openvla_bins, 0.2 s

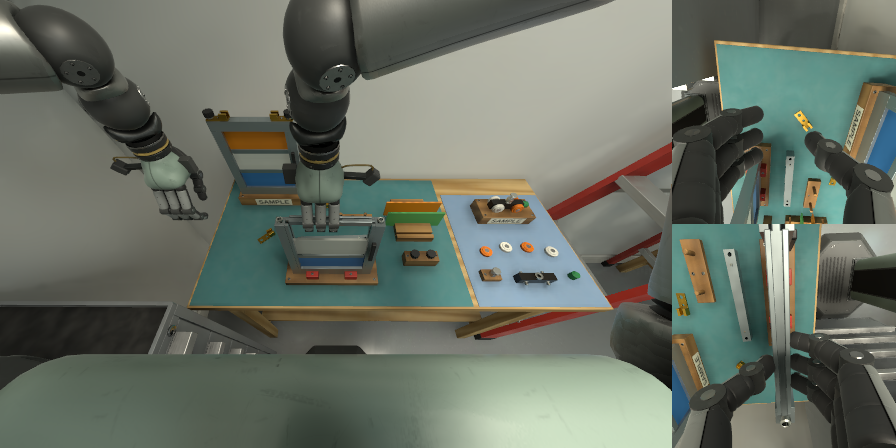R -30 -11 454, -3 60 80, 4 80 -60, 10, tips 0 -16 144, 23 13 146, 0 12 146, -23 11 146. L -324 -46 523, 1 58 82, 1 -82 58, 40, tips 0 29 145, 23 -28 147, 0 -28 146, -23 -27 146. Base. Head 0 55. Camera 647, 0 -57 -82

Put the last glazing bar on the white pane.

127 131 132 128 132 126 0 128 128 128 128 128 128 128 128 128 128 128 128 128 128 128 128 128 128 81 128 128 128 128 128 128 128 128 128 128 128 128 128 128 128 128 128
